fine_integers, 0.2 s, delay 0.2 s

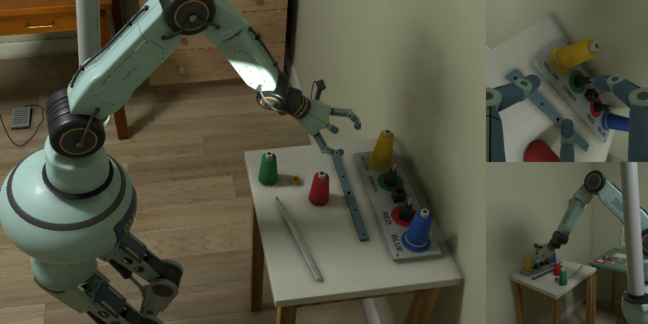R 556 283 135, 72 23 -65, 55 -77 34, 74, tips 0 -45 147, 39 22 147, -39 23 146. Base. Camera 537 -908 1198, -14 69 -71, 98 21 0
55611,28340,13489,25907,10483,12801,7395,0,-4502,14654,3868,2236,14677,-3903,2285,14647,0,0,0

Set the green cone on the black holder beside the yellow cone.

46781,24645,13381,25962,9096,12359,7471,0,-4592,14724,3850,2231,14680,-3914,2280,14641,-10,0,0
